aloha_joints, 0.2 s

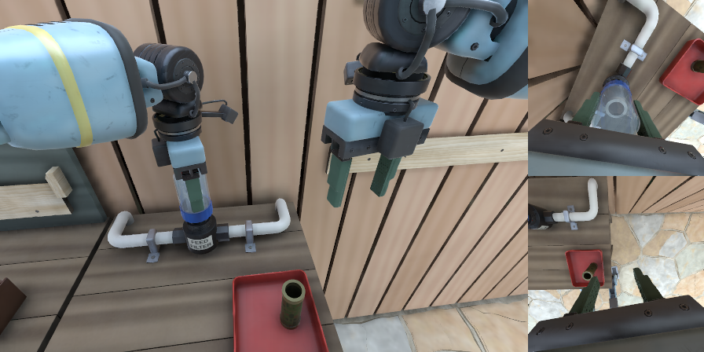R joints 157 51 -95 114 -64 99 -116, 446 -233 974, 0 0 -100, 0 -100 0, 60. L joints 147 -4 -112 53 -59 86 145, 612 -20 896, 0 0 -100, -100 -7 0, 57. Torso joints 264. Base. Camera 240 -28 1182, 77 -26 -58, -32 -95 0
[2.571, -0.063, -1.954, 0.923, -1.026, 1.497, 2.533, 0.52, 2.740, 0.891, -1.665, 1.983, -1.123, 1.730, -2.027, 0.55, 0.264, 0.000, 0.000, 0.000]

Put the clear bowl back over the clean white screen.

[2.554, -0.058, -1.963, 0.944, -1.037, 1.471, 2.543, 0.43, 2.740, 0.890, -1.665, 1.983, -1.123, 1.731, -2.027, 0.55, 0.264, 0.000, 0.000, 0.000]
